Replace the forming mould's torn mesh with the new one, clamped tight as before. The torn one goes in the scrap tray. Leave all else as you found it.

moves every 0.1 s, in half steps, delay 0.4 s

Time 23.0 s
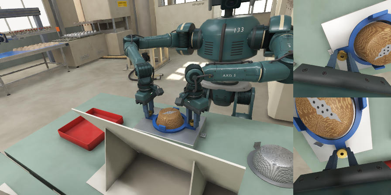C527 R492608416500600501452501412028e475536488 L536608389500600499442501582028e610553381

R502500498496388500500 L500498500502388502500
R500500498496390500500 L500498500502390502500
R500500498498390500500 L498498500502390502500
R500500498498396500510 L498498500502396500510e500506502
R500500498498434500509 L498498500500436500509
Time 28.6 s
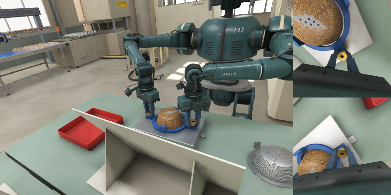C527 R492608416500600501431499572028e475535487 L536608389500600500595500530028e610551381

R500500496498388500500e500498500 L500500500502390500500e498502500
R500500496498388500500 L500500500502390500500
R500500496498388500500 L500500500502390500500
R500500496498388500500 L500500500502388500500
R500500496498388500500 L500500500504388500500
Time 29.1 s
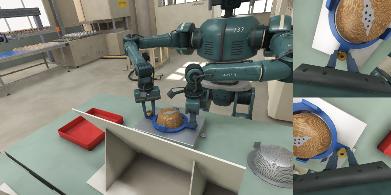C527 R492608416500600501403500477028e475536488 L536608389500600500522500598028e611552381

R500500496498388500500e500498500 L500500500504390500500e500504500
R500500496498388500500 L500500500502390500500
R500500496498388500500 L500500500502390502500
R500500498498388500500 L498498500502390502500
R500500498496388500500e500498500 L498498500502388502500
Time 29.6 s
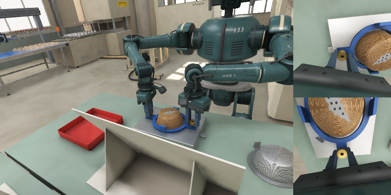C527 R492608416500600501471501404028e475537488 L536608389501600499427501568028e610554382

R500500498496388500500 L498498500502388502500
R500500498498390500500 L500498500502390502500e502506500
R500500498498398500510 L500498500502398502510
R500500498498436500509 L500498500502436502509
R500500500500476500500 L500498500500476500500
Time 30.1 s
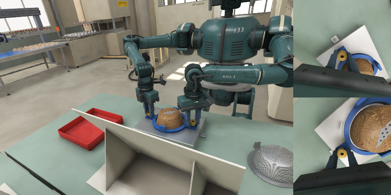C527 R492608416500600501568500427028e475536488 L536608389501600500404501471028e610557382

L500502498500496500500
R500500500500508500500 L498502498500508500500
R500500500500548500500 L500500500500546500500
R500500500500588500500 L500500502500588500500
R500500500500606498500 L500500500498608502500e502484494
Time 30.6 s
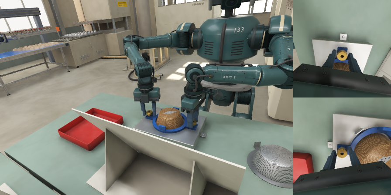C527 R492608416500600500598500479037e475537488 L536608389500600500438500422037e610558383

R500500500500610498500e500496502 L500500500498610502500
R500500500500612500500 L502500500500610500500
R502500500500610500500 L500500500500612500500
R500500500500610498500 L500500500498610500500
R500500500502612498500e500494500 L500500500498610500500
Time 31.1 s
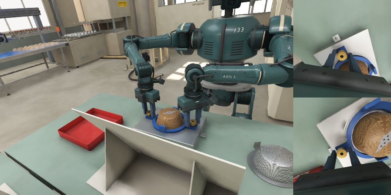C527 R492608416500600500565500424037e475537488 L536608389500600500403500476037e610557382

R500500500502612500500 L500500500500610500500
R500500500500610500500 L500500500500610500500
R500500500500610500500 L500502500498612500500e498490498
R500500500500610498500e502490498 L500500500498612500500
R500500500500610498500 L500498500500610500500
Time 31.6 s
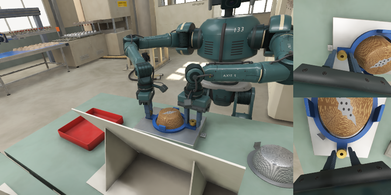C527 R492608416500600500476500403037e475536488 L536608389500600500423500564037e611554382

R500498500500610500500 L500500500500610500500
R500500500502610500500 L500500500498610502500e500488498
R500502500502610498500 L500500500498610502500
R500500500500610498500 L500500500500610500500
R500500500500612500500 L500502500500610500500
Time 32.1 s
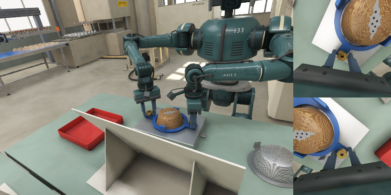C527 R492608416500600500404500471037e475535488 L536608389500600500517500599037e610552381

R500500500502612500500 L500500500498612500500e498492500
R502500500502610500500 L502500500498612500500
R500500500500610500500 L500500502500610502500
R500500500500610500500e500492500 L500500500500610502500e504494496
R500500500500610498500 L500500500498610500500
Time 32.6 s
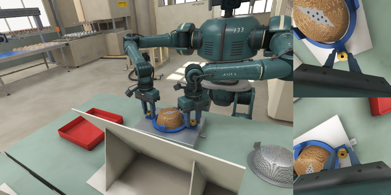C527 R492608416500600500427500568037e475535488 L536608389500600500593500536037e610551381

R500500500500602498500 L500498500498602500500
R500500500500564500500 L500500500500564500500
R500500500500524500500
L500500500500504500500
R500500500500500500463 L500500500500500500463
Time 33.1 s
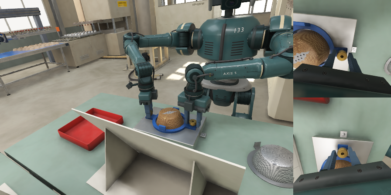C527 R492608416500600500531500595037e476534487 L536608389500600500571500430037e610549381

hold
hold
hold
R498500498500492500500 L500500500500492500500
R498500498500454500500 L500500500500454500500
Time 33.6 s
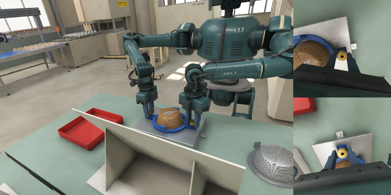C527 R492608416500600500549500587030e476534487 L536608389500600500557500418030e610549381

R498500498500412500500 L500500500502412500500e498500500
R498500498498392502500 L500500500502394500500
R498500498498388502500e500498500 L500500500502390500500
R498500498498388502500 L500500500502390500500
R498500496498388502500 L500500500502390500500
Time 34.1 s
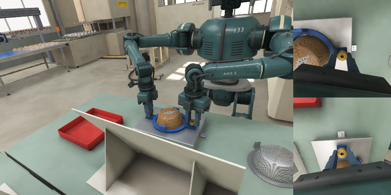C527 R492608416500600500536500593028e476534487 L536608389500600500568500427029e610549381

R498500496498388500500 L500500500502388500500e500504500
R498500496498388500500 L500500500502388500500
R498500496496386502500e500500500 L500500500502390500500
R498500496496386500500 L500500500502390500500
R498500496498388500500 L500500500502390500500e500502500
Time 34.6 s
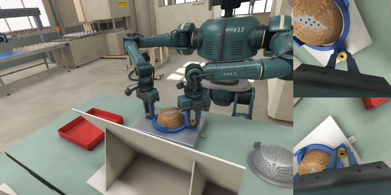C527 R492608416500600501439499579028e475535487 L536608389500600500598500520029e610551381

R500500496498388500500 L500500500502388500500
R500500496498388500500 L500500500502388500500
R500500496498388500500e500500500 L500500500502390500500
R500500496498388500500 L500500500504390500500
R500500496498388500500 L500500500504390500500
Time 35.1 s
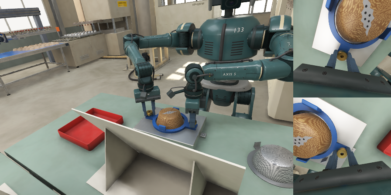C527 R492608416500600501403500477028e475535488 L536608389500600499522501598029e610552381

R500500496498388500500 L500500500502390500500e502504500
R500500496498386500500 L500500500502388502500
R500500496498386500500e500496502 L500500500502388502500
R500500496498388500500 L500500500502390502500
R500500498498388500500 L500500500502390502500
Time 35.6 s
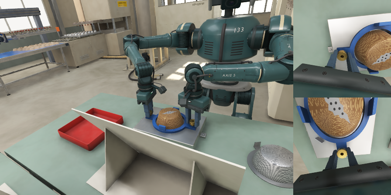C527 R492608416500600501470501404028e475536488 L536608389501600499427501568029e610554382

R500500498498388500500 L498500500502390502500e502506500
R500498498498388500500 L498500500502390502500
R500500498498396500510 L498500500502396502510
R500500498498436498508 L498500500502434502508
R500500500498478498500
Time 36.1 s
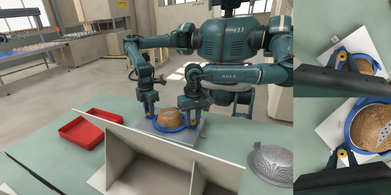C527 R492608416500600501568501427028e475537488 L536608389501600500404501471029e610556382

R500500500500496500500
hold
hold
hold
R500500502500546500500e500492502 L500500500498546500500
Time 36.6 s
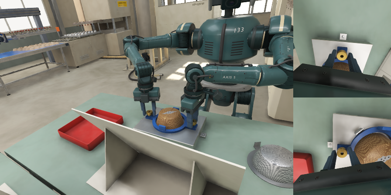C527 R492608416500600500598500479036e475538488 L536608389500600500438500422037e610558383

R500500500500594500500 L502500500498592500500
R500500500500610500500 L502500500498608500500
R500500500500610498500 L500500500500610500500e500484496
R500500500500610498500 L500500500500612500500
R500500500500610500500e500496502 L500498500498610500500
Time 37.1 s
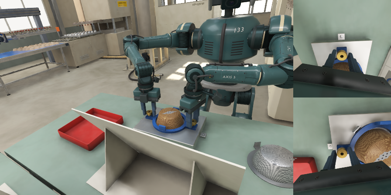C527 R492608416500600500590500456036e475537488 L536608389500600500421500439037e610558382

R500500500500610500500 L500500500498610500500
R500498500500612498500 L500500500500610500500
R500500500500612498500e500496500 L500500500500610500500
R500500500502610500500 L500500500498612500500
R500500500502610500500 L500500500498612500500e500486498
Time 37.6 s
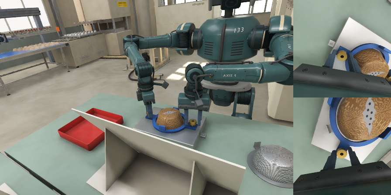C527 R492608416500600500508500400036e475537488 L536608389500600500407500537037e611555382

R500500500500610498500e500496502 L500500500500610500500
R500500500500610498500 L500500500500610500500
R500500500500610500500 L500500500500610502500
R500502500500612500500 L500500500500610502500
R500500500500612500500e502490496 L500500500498610500500
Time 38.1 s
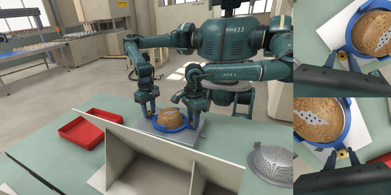C527 R492608416500600500418500443036e475536488 L536608389500600500486500599037e610552381

R500500500502610498500 L500500500498610500500e496488500
R500498500500610498500 L500500500500612500500
R500500500500610500500 L500500500500612500500
R500500500502610500500 L500500502498610502500
R500500500502610498500 L500500500498610502500e502492498
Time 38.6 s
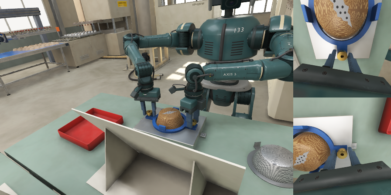C527 R492608416500600500409500543036e475535488 L536608389500600500578500563037e611551381

R500500500500610498500 L500500498500610500500
R500500500500612500500 L500500500500610500500
R500500500502612500500 L500500502500610502500
R502500500502610498500e502492496 L500500500498610502500e502490498
R502500500500602498500 L500500500498604500500
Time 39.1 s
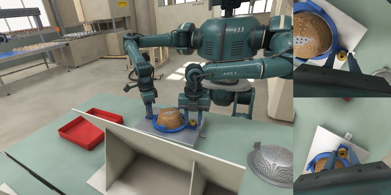C527 R492608416500600500480500598036e475534487 L536608389500600500597500474037e610549381

R500500500500564500500 L500500500500566500500
hold
hold
R500500500500500500463 L500500500500500500463
hold
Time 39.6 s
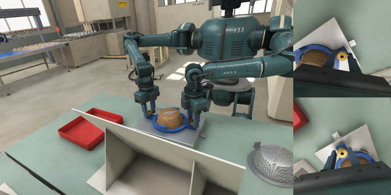C527 R492608416500600500577500563036e476533487 L536608389500600500522500402037e610548381

hold
hold
R498500498500492500500 L500500500500492500500
R498500498500454500500 L500500500500452500500
R498500498498412502500 L500500500500412500500
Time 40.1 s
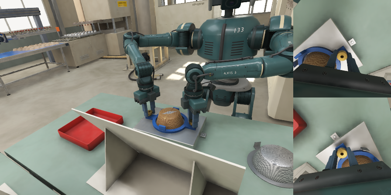C527 R492608416500600500580500560029e476533487 L536608389500600500518500402029e610548381

R498500498498392502500 L500500500500394500500e500500500
R498500498498388502500 L500500500502390498500
R498500498498388502500 L500500500502390498500
R498500498498388502500e500498502 L500500500502390500500
R498500498498388502500 L500500500502388500500
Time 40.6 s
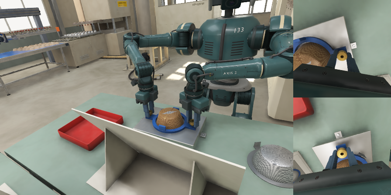C527 R492608416500600500547500588028e476534487 L536608389500600500559500419029e610549381

R498500496498388502500 L500500500502388500500e498500500
R498500496496388500500 L500500500502390500500
R498500496496388500500 L500500500502390500500
R498498496496388500500 L500500500502390500500
R498498496498388500500e500498502 L500500500502388500500e500502500
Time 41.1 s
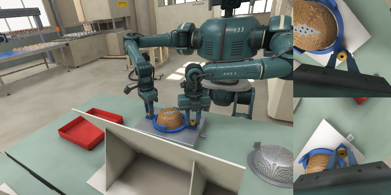C527 R492608416500600501448499585028e476534487 L536608389500600500599500510029e610550381

R498498496498388500500 L500500500502388500500
R500498496496388500500 L500500500502390500500
R500498496496388500500 L500500500502390500500
R500498496498386500500e500500500 L500500500504390500500
R500498496498388500500 L500500500504390500500
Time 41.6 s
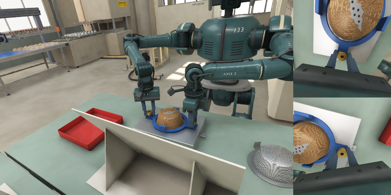C527 R492608416500600501400500498028e475535487 L536608389500600499541501591029e610551381

R500500496498388500500 L500500500502388500500e502504500
R500498496498388500500 L500500500502388500500
R500498496498388500500e500496502 L500500500502390500500
R500498496498388500500 L500498500502390502500
R500498496498388502500 L500498500502390502500
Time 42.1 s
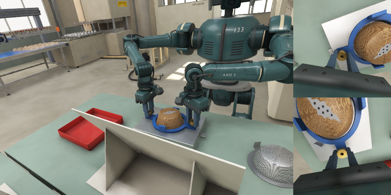C527 R492608416500600500451500413028e475536488 L536608389500600499443501582029e610553382

R500498498496386500500 L500498500502388502500e502508500
R500498498498386500500 L498498500502388502500
R500498498498388500500 L498498500502390502500
R500498498498398500510e500498502 L498498500502398502510e504508500
R500498498498436500508 L498498500502436502508
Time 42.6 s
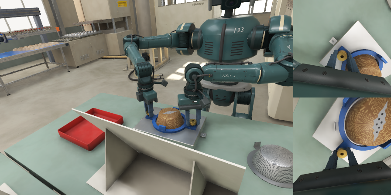C527 R492607416500600501551501414028e475536488 L536608389501600499400501492029e610555382

L500500500500476500500
L502502500500496500500
R500502500500500500500
hold
hold
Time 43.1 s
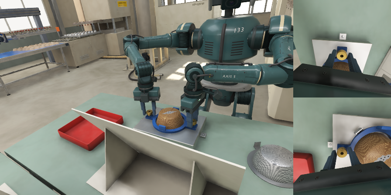C527 R492607416500600500598500478036e475537488 L535607389500600500437500422037e610557382

hold
R500500500500546500500 L500500500500546500500
R500500500500592500500 L500500500498592500500
R500500502500610500500 L500500500498610500500e502484496
R500500500500610498500 L500500500500610500500
R500498500500610498500e500494502 L500500498500610500500
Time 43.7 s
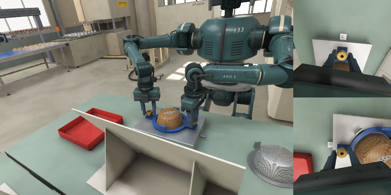C527 R492607416500600500598500479036e475537488 L536608389500600500438500422037e610557382

R500500500500612500500 L500500500500612500500
R500500500500612500500 L500500500498612500500
R500500500502610498500 L500500500498610502500
R500500500502610498500e500494498 L500500500500610502500e502490496
R502500500500610500500 L500500500500610500500
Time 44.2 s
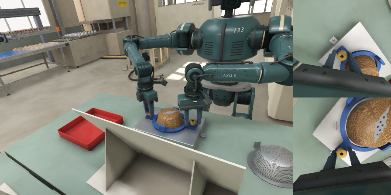C527 R492607416500600500538500408036e475537488 L536608389500600500400500507037e610555382

R500500500500610500500 L500500500498610500500
R498500500500610500500 L500500502498610500500e496490500
R500500500500610498500 L500500500500610500500
R502500500500610498500e500494500 L500500500500610500500
R500500500502612500500 L500500500498612500500
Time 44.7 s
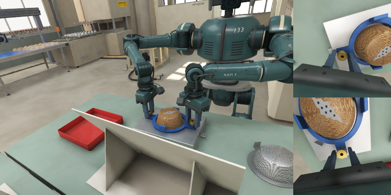C527 R492607416500600500448500415036e475536488 L536608389500600500447500585037e611553381

R500500500502612500500 L500500500498612502500
R500502500500610500500 L500500500500610502500
R500500500500610500500e502492500 L500500500500610500500e498490500
R500500500500610498500 L500500500498610500500
R500498500500610498500 L500500500498610500500
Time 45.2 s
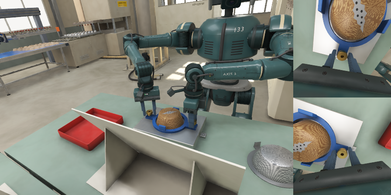C527 R492607416500600500401500512036e475535488 L536608389500600500555500583037e610551381

R500500500502610500500 L500498500500610500500
R500500500502610500500 L500500500500610502500e500492498
R500500500500612498500e502490496 L500500500500610502500
R500500500500612498500 L500500500498612500500
R500498500500610500500 L500500500498612500500
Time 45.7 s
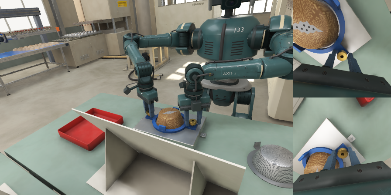C527 R492607416500600500461501592036e475534488 L536608389500600500600500495037e610550381

R500502500502602500500 L500500500500602500500
R500500500500564500500 L500500500500564500500
R500500500500522500500
hold
R500500500500500500463 L500500500500500500463
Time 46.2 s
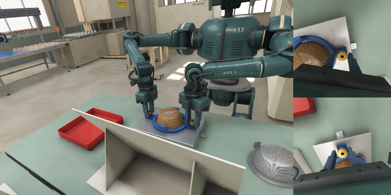C527 R492607416500600500551500586036e476533487 L536608389500600500554500416037e610548381

hold
hold
hold
R498500498500492500500 L500500500500492500500
R498500498500454500500 L500500500500454500500e504494498
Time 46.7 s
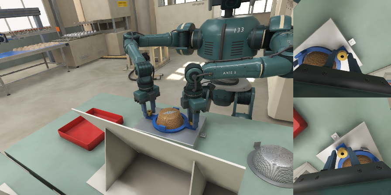C527 R492607416500600500580500560032e476533487 L536608389500600500518500402034e610548381

R498500498500412500500 L500500500502412500500
R498500498498392500500e500500498 L500500500502392500500
R498500498498388500500 L500500500502390500500
R498500498498388502500 L500500500502390500500
R498500498498388502500 L500500500502390500500
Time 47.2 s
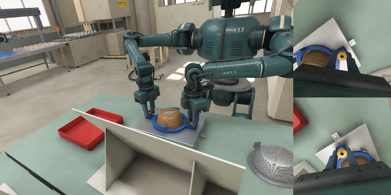C527 R492607416500600500576500565028e476533487 L536608389500600500525500403029e610548381

R498500498498388502500 L500500500502388500500
R498500496498388502500e500500500 L500500500502388500500e500502500
R498500496498388502500 L500500500502390500500
R498500496496388500500 L500500500502390500500
R498500496496388500500 L500500500502390500500
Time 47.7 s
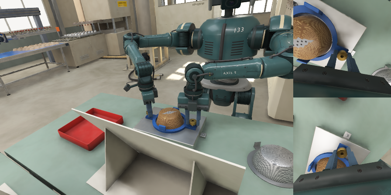C527 R492607416500600501487499599028e475534487 L536607389500600500595500468029e610549381

R498500496498388500500e500500502 L500500500502390500500e500504500
R498500496498388500500 L500500500502388500500
R500500496496388500500 L500500500502388500500
R500500496496388500500 L500500500502390500500e500502500
R500500496498388500500 L500500500502390500500
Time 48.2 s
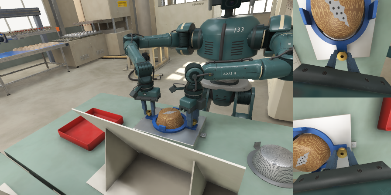C527 R492607416500600501408500539028e475535488 L536607389500600500575500566029e610551381

R500500496498388500500e500500500 L500500500502390500500
R500500496498386500500 L500500500502388500500
R500500496498386500500 L500500500502388502500
R500500496498388502500 L500500500502390502500
R500498496498388502500e500496500 L500498500504390502500e502502498
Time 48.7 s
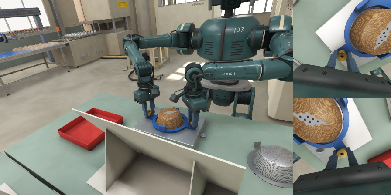C527 R492607416500600500427500432028e475536488 L536607389500600499470501596029e610552381

R500496498498388500500 L500496500504390502500
R500494498498388500500 L500494500502390502500
R500494498498388500500 L500492500502388502500
R500492498498390500500e500496502 L500496500500388500500
R500494498498398500500e500494502 L500498500500398498500
